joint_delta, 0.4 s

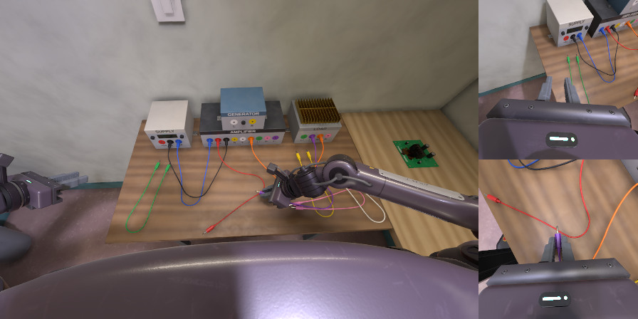R joints 31 62 -66 122 -44 -24 58, 363 -110 848, 21 44 -87, 90 -43 0, 12. L joints 55 119 -90 119 -12 18 72, 388 453 986, 65 -31 -70, -42 -91 1, 24. Torso joints 780. Base. Camera 122 -3 1476, 53 -3 -85, -6 -100 0

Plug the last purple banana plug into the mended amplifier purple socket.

R538515551541439447709488 L500500502500498500501500 B500500500
